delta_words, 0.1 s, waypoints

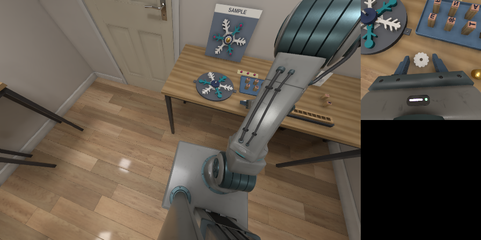R 397 584 417, -6 74 67, 100 1 9, 60. Base. Head 14 63. Camera 1408, 0 89 45, 100 0 0

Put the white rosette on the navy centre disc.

R down 10 away 5 tipright 1 B501500500 E499498
